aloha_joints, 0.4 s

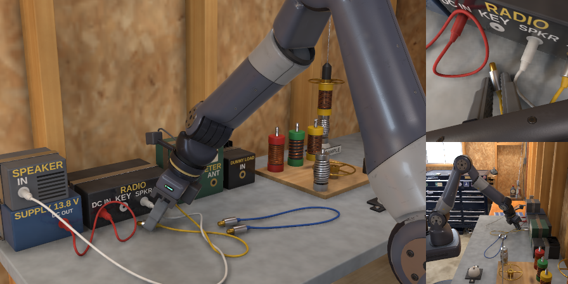R joints 16 34 96 35 29 -61, 566 -77 875, 47 15 -87, 31 -95 0, 14. Torso joints 433. Camera 42 581 1256, 49 -83 -26, -86 -51 0
[0.271, 0.587, 1.682, 0.604, 0.502, -1.061, 0.13, 0.433]

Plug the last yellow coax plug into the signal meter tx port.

[0.269, 0.518, 1.696, 0.527, 0.534, -0.942, 0.00, 0.433]
